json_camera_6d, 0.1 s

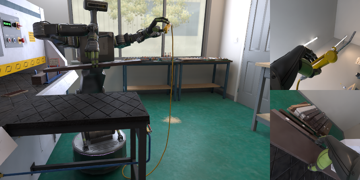R -229 -149 1039, 0 97 26, 12 26 -96, 71, tips 11 3 124, 24 89 126, 6 89 126, -10 43 56, -22 42 51. L 209 -424 1167, 94 18 -30, 5 77 63, 30, tips 16 -20 126, 21 -65 126, 4 -65 125, -12 -64 122, -27 -59 109. Base. Camera 359, 0 -97 -26
{"right": {"position": [-0.229, -0.149, 1.039], "rotation": [0.993, -0.028, 0.118, 0.121, 0.260, -0.958], "gripper": 0.071, "thumb": [0.011, 0.003, 0.124], "index": [0.024, 0.089, 0.126], "middle": [0.006, 0.089, 0.126], "ring": [-0.010, 0.043, 0.056], "little": [-0.022, 0.042, 0.051]}, "left": {"position": [0.209, -0.424, 1.167], "rotation": [-0.344, 0.609, -0.715, 0.054, 0.773, 0.632], "gripper": 0.030, "thumb": [0.016, -0.020, 0.126], "index": [0.021, -0.065, 0.126], "middle": [0.004, -0.065, 0.125], "ring": [-0.012, -0.064, 0.122], "little": [-0.027, -0.059, 0.109]}, "base": [0.000, 0.000, 0.000]}

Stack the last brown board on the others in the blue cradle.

{"right": {"position": [-0.229, -0.150, 1.039], "rotation": [0.993, -0.028, 0.118, 0.121, 0.231, -0.965], "gripper": 0.057, "thumb": [0.013, 0.032, 0.122], "index": [0.023, 0.074, 0.125], "middle": [0.006, 0.074, 0.123], "ring": [-0.010, 0.043, 0.056], "little": [-0.021, 0.042, 0.051]}, "left": {"position": [0.209, -0.424, 1.167], "rotation": [-0.346, 0.608, -0.714, 0.054, 0.773, 0.632], "gripper": 0.014, "thumb": [0.016, -0.034, 0.123], "index": [0.021, -0.059, 0.125], "middle": [0.004, -0.063, 0.125], "ring": [-0.012, -0.062, 0.121], "little": [-0.027, -0.059, 0.109]}, "base": [0.000, 0.000, 0.000]}
